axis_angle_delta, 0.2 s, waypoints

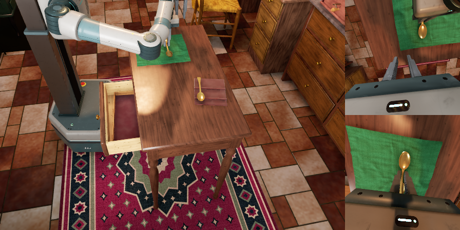R 565 -32 158, 0 0 -100, 99 15 0, 13. L 647 111 248, 0 0 -100, -99 -15 0, 33. Base. Camera 546 -1385 1122, 3 64 -76, 100 -2 2

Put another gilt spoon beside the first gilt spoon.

right position: 0.0 0.0 -0.4; rotation: 0.03 -1.00 0.06 0.1; gripper: 3.0
left position: 0.0 -0.1 0.0; rotation: 0.99 -0.12 -0.03 0.1
base: 0.0 0.0 0.0
